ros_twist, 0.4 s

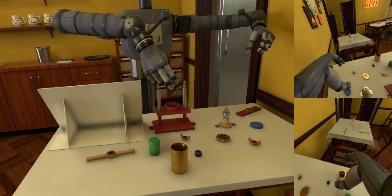R 667 -165 302, 6 52 -85, 93 -33 -14, 65, tips 15 7 125, 23 87 126, 6 87 125, -10 40 66, -22 39 59. L 534 314 344, 9 -51 -86, -97 15 -19, 62, tips 15 -9 125, 23 -87 126, 6 -86 125, -10 -40 65, -21 -39 59. Camera 1201 -457 465, -89 33 -33, 37 93 -6

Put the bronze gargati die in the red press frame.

right_twist: {linear: {x: 0.073, y: -0.027, z: -0.189}, angular: {x: -0.25, y: -0.14, z: 0.64}}
right_gripper: {position: 0.067}
right_thumb: {thumb_x: 0.000, thumb_y: 0.004, thumb_z: 0.000}
right_index: {index_x: -0.001, index_y: -0.003, index_z: 0.000}
right_middle: {middle_x: 0.000, middle_y: 0.000, middle_z: 0.000}
right_ring: {ring_x: 0.000, ring_y: 0.000, ring_z: 0.000}
right_little: {little_x: 0.000, little_y: 0.000, little_z: 0.000}
left_twist: {linear: {x: 0.082, y: -0.128, z: -0.178}, angular: {x: 0.39, y: 0.06, z: -0.53}}
left_gripper: {position: 0.067}
left_thumb: {thumb_x: 0.000, thumb_y: 0.000, thumb_z: 0.000}
left_index: {index_x: -0.001, index_y: 0.003, index_z: 0.000}
left_middle: {middle_x: 0.000, middle_y: 0.000, middle_z: 0.000}
left_ring: {ring_x: 0.001, ring_y: 0.000, ring_z: 0.003}
left_little: {little_x: -0.001, little_y: 0.001, little_z: 0.003}
